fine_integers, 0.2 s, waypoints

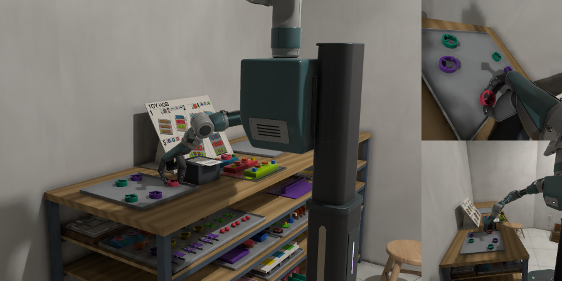R 543 -129 27, -1 0 -100, 90 43 -1, 34, tips 15 22 124, 24 71 125, 6 70 125, -10 40 63, -21 39 57. Base. Camera -500 1061 484, 58 -79 -20, -80 -59 0
54325,-12904,2661,-16808,-26484,137,3371,1482,2160,12431,2440,7066,12536,599,6998,12504,-970,3997,6312,-2088,3914,5652,0,0,0

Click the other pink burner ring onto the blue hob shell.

54389,-13015,6002,-17029,-26328,118,1904,1773,4692,11735,2208,5572,12134,539,5883,12135,-973,4003,6095,-2044,3976,5446,2,6,0
